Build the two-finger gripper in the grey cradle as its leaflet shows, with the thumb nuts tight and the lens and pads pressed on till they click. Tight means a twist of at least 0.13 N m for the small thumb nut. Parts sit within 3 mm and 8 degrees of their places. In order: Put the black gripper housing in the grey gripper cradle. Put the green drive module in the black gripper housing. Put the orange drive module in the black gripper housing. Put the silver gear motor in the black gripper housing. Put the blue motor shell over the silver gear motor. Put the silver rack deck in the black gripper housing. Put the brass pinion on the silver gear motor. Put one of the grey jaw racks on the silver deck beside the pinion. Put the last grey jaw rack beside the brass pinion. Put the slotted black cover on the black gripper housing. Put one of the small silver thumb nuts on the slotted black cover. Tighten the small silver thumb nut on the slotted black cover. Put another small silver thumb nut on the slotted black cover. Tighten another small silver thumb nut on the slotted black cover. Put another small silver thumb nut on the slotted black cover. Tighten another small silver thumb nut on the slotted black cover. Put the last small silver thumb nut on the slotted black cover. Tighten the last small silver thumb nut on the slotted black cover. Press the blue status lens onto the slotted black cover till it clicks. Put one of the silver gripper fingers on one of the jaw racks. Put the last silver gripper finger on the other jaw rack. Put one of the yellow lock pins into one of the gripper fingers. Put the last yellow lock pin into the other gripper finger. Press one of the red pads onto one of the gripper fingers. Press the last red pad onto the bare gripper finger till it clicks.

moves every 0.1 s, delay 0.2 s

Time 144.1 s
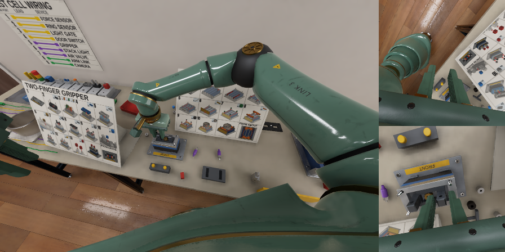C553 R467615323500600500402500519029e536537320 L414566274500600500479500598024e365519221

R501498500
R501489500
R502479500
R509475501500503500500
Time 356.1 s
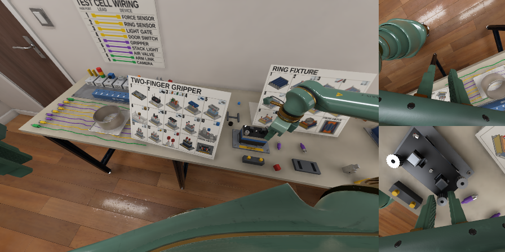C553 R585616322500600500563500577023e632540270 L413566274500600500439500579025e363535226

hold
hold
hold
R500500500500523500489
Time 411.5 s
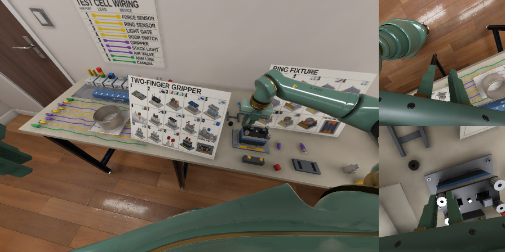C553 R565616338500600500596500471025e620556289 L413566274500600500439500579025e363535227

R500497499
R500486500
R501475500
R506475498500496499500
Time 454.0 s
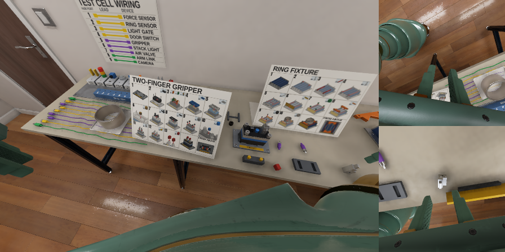C553 R668612292499600498598501481037e633555230 L413567274500600500439500579025e363535227

R499512500501510499500e499504499
hold
hold
hold
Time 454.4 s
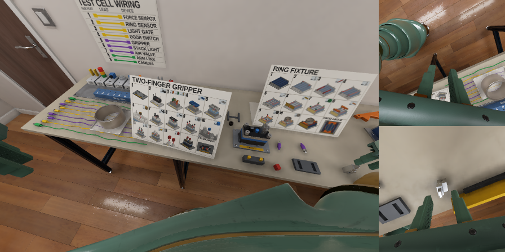C553 R668620292500600499591500459034e632559230 L413567274500600500439500579025e363535226

R500500499
hold
hold
hold
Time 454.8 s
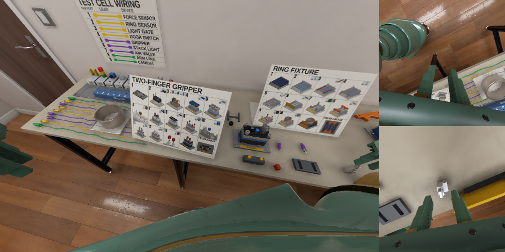C553 R668620292500600500591500459034e632559229 L413566274500600500439500579025e363535226

R502508500
R502516500500499501500
R501519500
R500520500
R500520499
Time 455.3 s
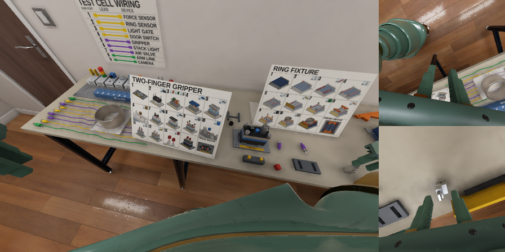C553 R669623292500600500591500460034e632560230 L413567274500600500439500579025e363535227

R500517500e496511502
R500510500
hold
hold
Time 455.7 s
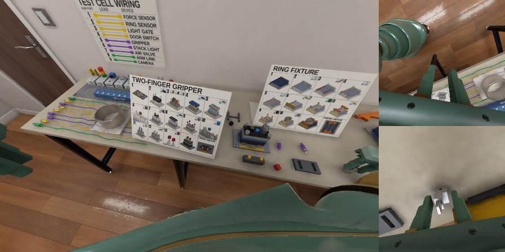C553 R669632292499600499592500460034e631564232 L413567274500600500439500579025e363535226

R500500500500500500466
R500500500
hold
hold
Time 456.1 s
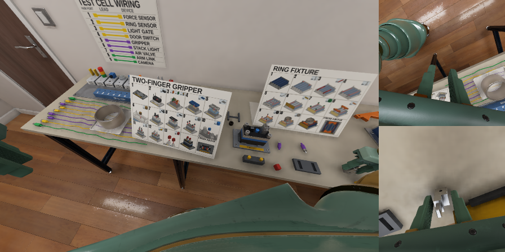C553 R669633292499600500592500460021e630564232 L413567274500600500439500579025e363535227

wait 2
R500484500
R500468499500499499500
R500462499500494500500
R500463500500488500500e504482495
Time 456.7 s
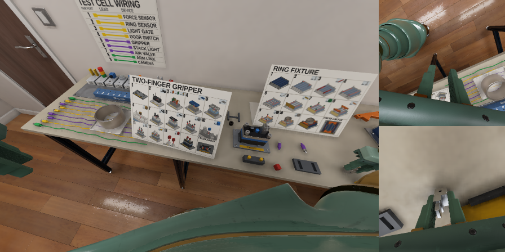C553 R669632292499600500592500460021e631563232 L413567274500600500439500579025e363535226

R501466501500484500500e504484498
R501469500500482500500e504482498
R500470500499481501500e504481500
R500470500499481501500e503483500
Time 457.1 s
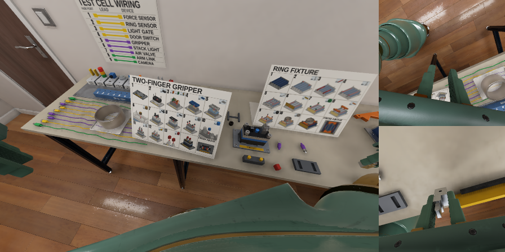C553 R669615292500600500597500475021e633555229 L413567274500600500439500579025e363535227

R499471500500481500500e503483499
R498472501500481500500e503485499
R495475502500481500500
R491480504500481500500
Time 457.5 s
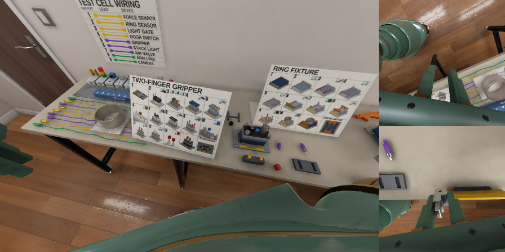C553 R669602292500600500600500504021e634547228 L413567274500600500439500579025e363535226

R486485505499481500500
R482489507499481500500
R478494509500481501500e500499500
R475498510500481501500
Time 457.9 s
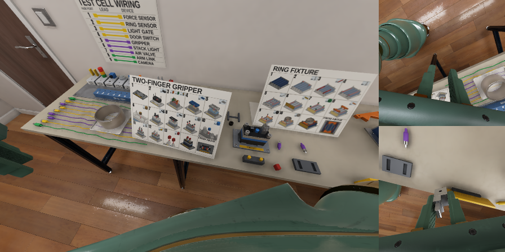C553 R665593294500600500594500533021e634542228 L413567274500600500439500579025e363535227

R473499510500481501500
R472499511500481501500
R472499511500481500500
R472499511500481500500
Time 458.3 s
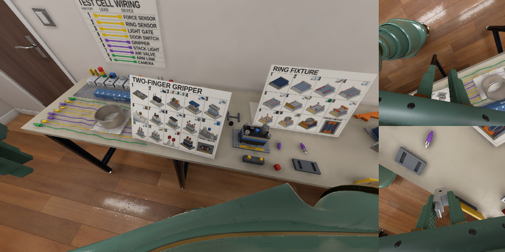C553 R654591298500600500581500559021e634541228 L413567274500600500439500579025e363535227

R472500511500481501500e501502506
R472500511500481501500
R472499511500481501500
R473499511500481501500
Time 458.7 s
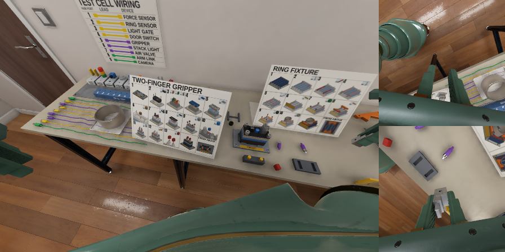C553 R642591303500600500560500580021e635540231 L413566274500600500439500579025e363535227

R473500510500481500500
R472500510500481500500
R472499511500481501500
R472499511500481501500e501502517
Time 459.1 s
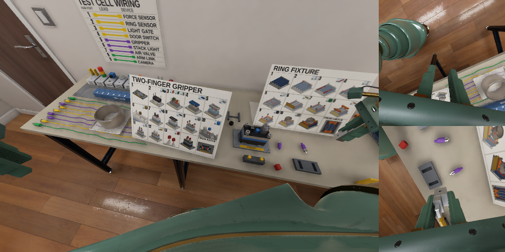C553 R630591308500600500534500594021e636538235 L413566274500600500439500579025e363535227

R472500511500481500500
R472500511501481500500
R472499511500481501500
R473499510500481501500
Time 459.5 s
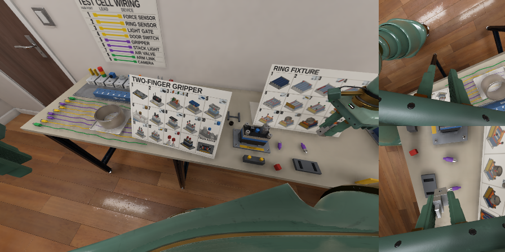C553 R617591313500600499505500600021e636538243 L413566274500600500439500579025e363535227

R473500510500481500500
R472500511500481500500
R472499511500480500500
R472499511500481501500
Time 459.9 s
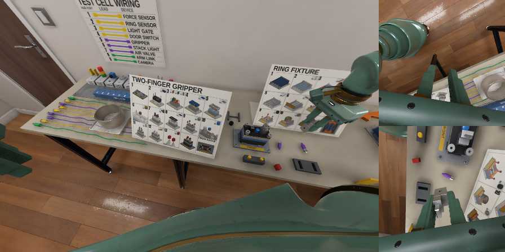C553 R605591317500600500476500597021e636537252 L413566274500600500439500579025e363535226

R472499511500481501500
R472499511500481500500
R473500511501481500500
R473500511500481501500
